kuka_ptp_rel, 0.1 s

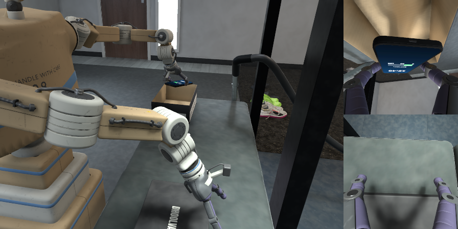R joints 87 2 -106 49 -49 -22 -135, 631 -120 182, 55 0 -84, 0 -100 -1, 126, tips 0 -75 146, 0 74 147. L joints 61 76 -52 85 -83 -46 75, 386 688 263, 18 58 -79, -95 30 1, 74, tips 0 45 146, 0 -46 146. Torso joints 289. Camera 574 -642 719, -15 89 -44, 99 17 2

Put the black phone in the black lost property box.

L: GRIP(59.2)
